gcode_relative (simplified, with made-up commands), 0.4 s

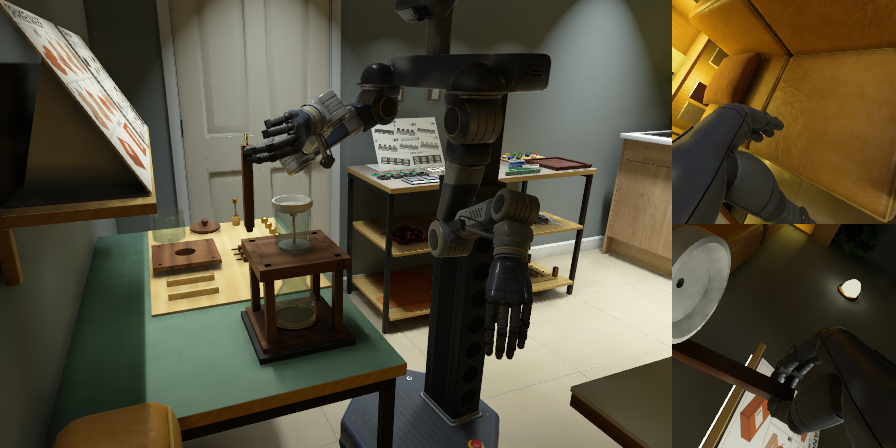R 577 183 393, 97 -7 -23, 7 100 -1, 13, tips 15 33 124, 24 61 126, 6 61 125, -10 43 56, -22 42 51. L 223 482 86, 0 0 -100, -70 -72 0, 96, tips 15 12 123, 21 -106 124, 4 -106 125, -13 -107 122, -28 -104 102. Base. Camera 810 1046 547, -41 -86 -32, -90 43 0

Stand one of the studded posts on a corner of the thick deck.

T1 G91 G1 X-6.2 Y63.1 Z-20.2 A0.0 B0.0 C0.0 S0.0
T2 G91 G1 X0.0 Y0.4 Z-0.2
